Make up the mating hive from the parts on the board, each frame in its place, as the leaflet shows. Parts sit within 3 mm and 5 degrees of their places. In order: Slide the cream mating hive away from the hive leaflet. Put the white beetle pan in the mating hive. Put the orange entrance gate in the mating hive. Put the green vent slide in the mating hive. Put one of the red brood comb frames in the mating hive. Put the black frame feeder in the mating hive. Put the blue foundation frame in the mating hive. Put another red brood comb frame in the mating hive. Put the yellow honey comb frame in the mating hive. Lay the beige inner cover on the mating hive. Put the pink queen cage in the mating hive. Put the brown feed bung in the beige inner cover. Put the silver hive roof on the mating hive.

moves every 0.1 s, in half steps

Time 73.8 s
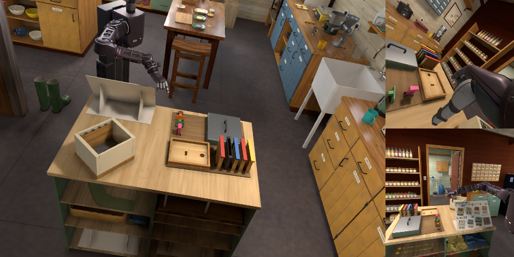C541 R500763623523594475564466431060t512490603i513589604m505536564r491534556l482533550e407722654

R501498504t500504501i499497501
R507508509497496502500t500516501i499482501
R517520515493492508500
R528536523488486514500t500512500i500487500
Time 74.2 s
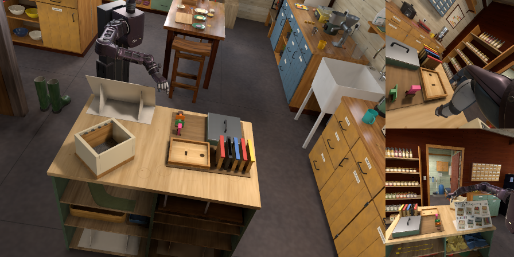C541 R501765624521594473567466434038t512504605i512572605m505537563r491534556l482533550e408723654

R539548531484482518500t500511500i501488500
R544556534482480522500t500514500i500488500
R545560536480478523500t500504500i500497500
R547560537480478523500t501510499i501492499m500500498r500500498l500500499
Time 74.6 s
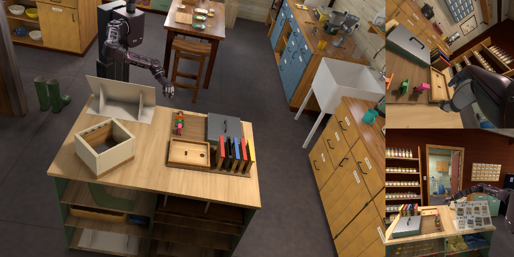C541 R509775629513593464579469447022t512515605i512562605m505537563r491534556l482533550e419725654

R547562537480478523500t500502500i500497500m501500500r500500499l500499500e565514508
R547560537480478523500t500503500m500500501e567514511
R547560537482478522500t500502500i500498500m500500501r500500501e568514516
R545562538482476522500t501512498i502488498m500500498r500500499l500501499
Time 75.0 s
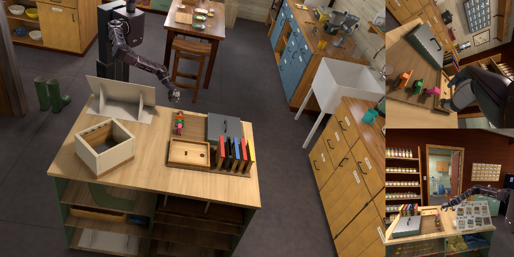C541 R519790637504588452592478467017t513518604i513559605m505536563r492534555l482532550e433728657

R544560537480478523500t500501500i500499500m500500499r500500501l500501500
R544558537479478522500t499499501i499503501m500500501
R545560538479478522500t499496501m500500501r500500501
R544560537482476522500t500498500
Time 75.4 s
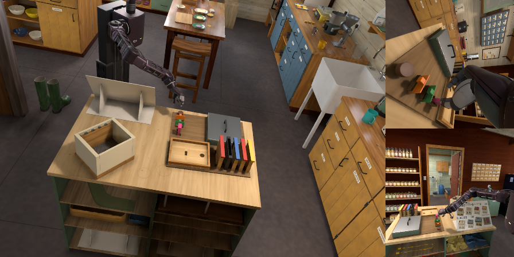C541 R528802644499580440598489484015t512520605i513559606m505536562r492534556l482533550e446734662

R541556534483478521500
R535548529485482517500e553524535
R526534523487488513500
R514518515493492508500
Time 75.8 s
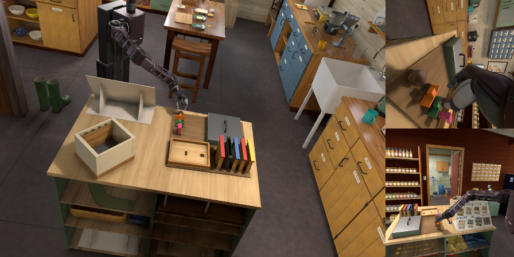C541 R534810648498574433600498495016t513519604i512559606m505536562r492534556l482533550e457739669

hold
hold
hold
hold
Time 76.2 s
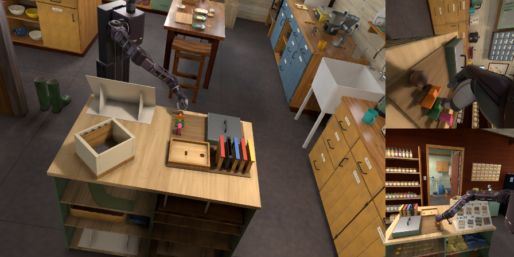C541 R535811649498573432600500497016t513519604i512559606m505536562r492534556l482533550e458740670

R499512493
R498524484
R496534482500502500500
R497534490
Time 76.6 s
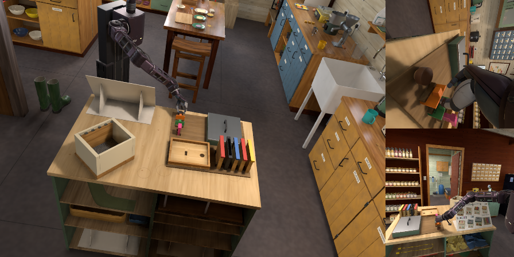C541 R534817645497574432600500496016t513519604i512559606m505536562r492534556l482533550e458743671

R498532497
R498524501
R500516503
hold
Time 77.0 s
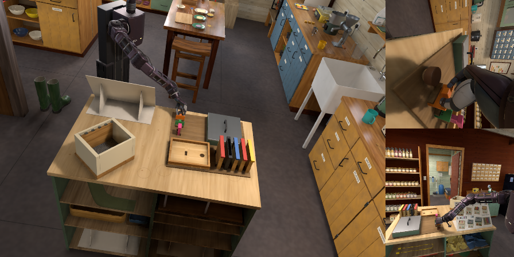C541 R534821645497574432600500496016t513519604i512559606m505536562r492534556l482533550e458747672

hold
Rt500505500i500494500
hold
Rt500505500i501493499
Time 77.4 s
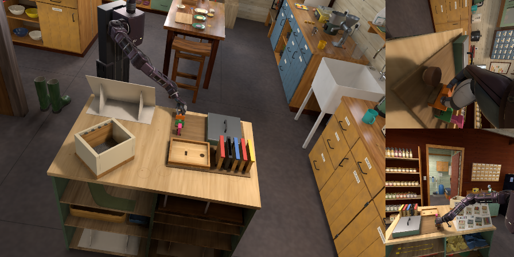C541 R534821645498574432600500496010t513523604i513554606m505536562r492534556l482533550e458748672

Rt500504500i501493499
Rt500503500i501494500
Rt500501500i500498500
Rt500503499i500497499r500500499
Rt501508498i501493497m500500498r500500498l500500498
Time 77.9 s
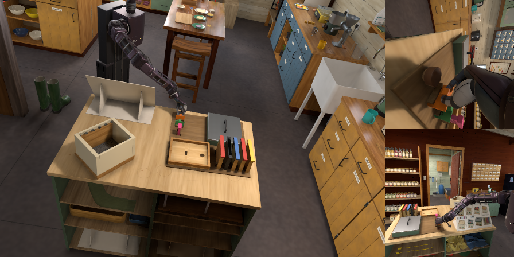C541 R534821645497574432600500496006t513525604i513551605m505536562r492534555l482533550e458748672

Rt501509497m500500497r500500497l501500498
Rt500510497i501492497
Rm500500497r500500498l501500498
Rm500500497r500500498
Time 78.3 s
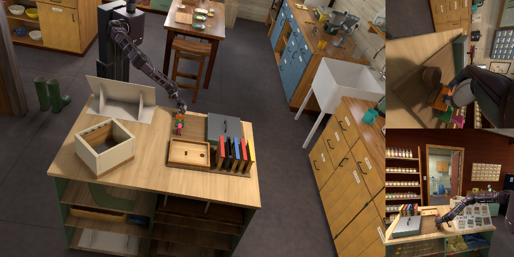C541 R534821645497574432600500496005t513526604i513550605m506537559r492534552l482533547e458748672

Rt501508498r500500498l500500498
hold
R500486503m500500497r500500498l500500498
R500466503
R500440503e492454483
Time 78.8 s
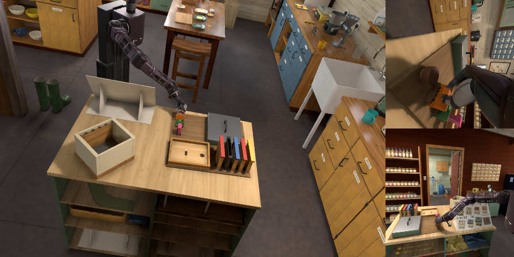C541 R534818645497573432600500496005t513526604i513550605m506537555r492533550l482533545e458746671

R500416503m500501498r500501498l500501498e490436480
R498398501e487424480
R500392503
R500390503
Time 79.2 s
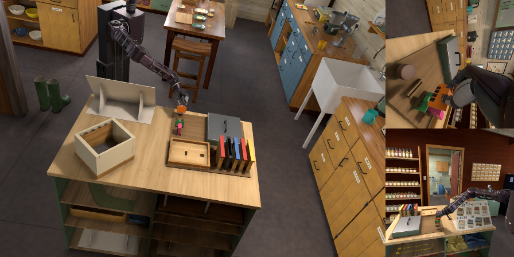C541 R534800645498573432600499496005t513526604i513550605m506538553r492534548l482534543e455732667

R500390503r500501499l500501499
R500388503e482426496
R500388503e483426501
R500388503e482432504
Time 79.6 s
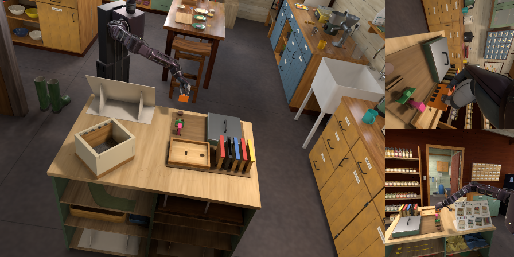C541 R534778645498573432600500496005t513526604i513550605m506538553r492535547l482535542e451717666

R500390503e482436506
R501392504
R501394504
R498410504
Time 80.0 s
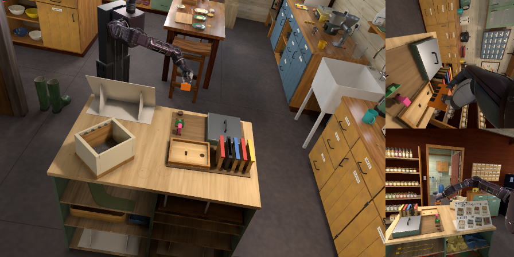C541 R534756645498574432600500496005t513526604i513550605m506538553r492535547l482535542e448706667

R500428503
R500456503
R500480503
hold
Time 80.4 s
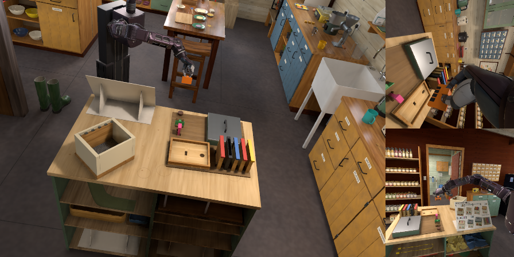C541 R534746645498574432600500496005t513526604i513550605m506538553r492535547l482535542e446701668

hold
hold
B496500497
B486500489
B471501478
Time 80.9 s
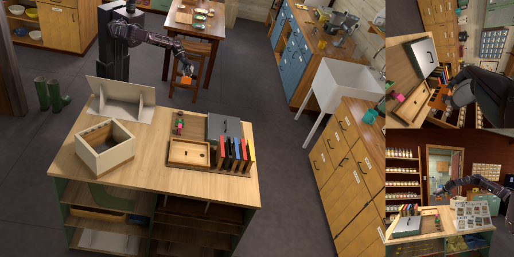C541 R532747644496574432600500495005t513526604i513550605m506538553r492535547l482535542e443701669

B457502467
B445503458
B440504454
B439504453
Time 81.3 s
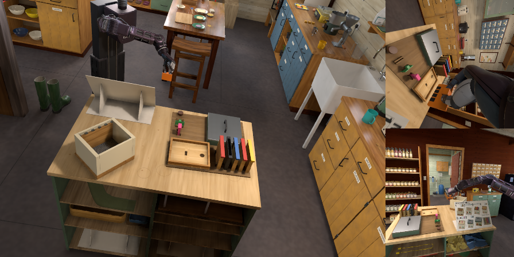C541 R499746647489573433599500484005t513526604i513550605m506538553r492535547l482535542e415701680

B445503457
B454502464
B467502474
B482501486
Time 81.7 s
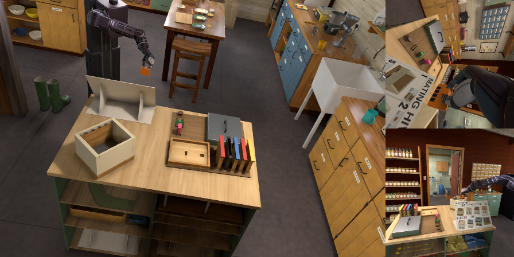C541 R469745652482573434596499474005t513526604i513550605m506538553r492535547l482535542e390701693

B494498497
B499493504
B500486508
B499478512
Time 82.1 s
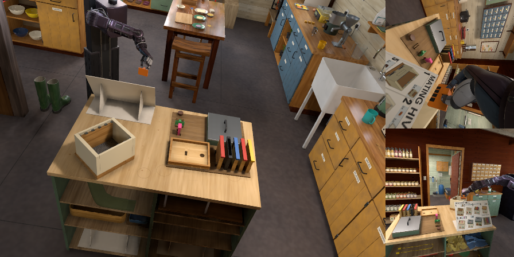C541 R468746650482573435597500474005t513526604i513550605m506538553r492535547l482535542e387701693

B497471516
B496464520
B496459523
B495453526
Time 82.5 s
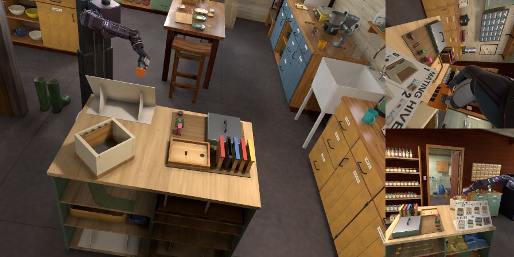C541 R464746647486573434598500479005t513526604i513550605m506538553r492535547l482535542e382701684

B495448529
B495443531
B495440533
B494437534
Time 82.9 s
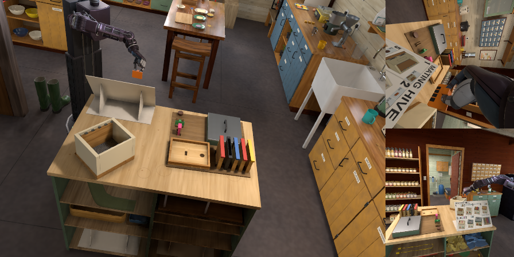C541 R460746640492573433599500488005t513526604i513550605m506538553r492535547l482535542e374701670

B495435536
B495433537
B495433537
B494433537
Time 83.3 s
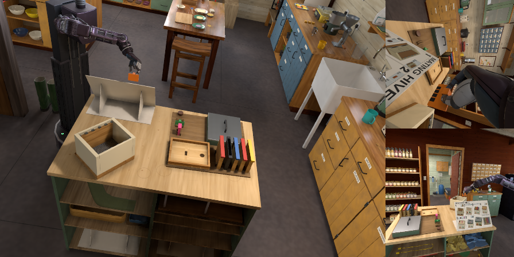C541 R455746631499573432600500498005t513526604i513550605m506538553r492535547l482535542e367701652

B494434536
B494437535
B495439534
B495443531
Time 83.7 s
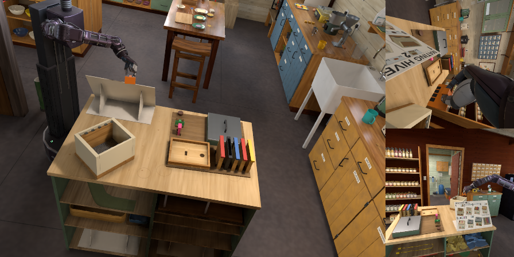C541 R451746622506574432600500508005t513526604i513550605m506538553r492535547l482535542e362701635

B495447528
B496452526
B496458524
B497464520
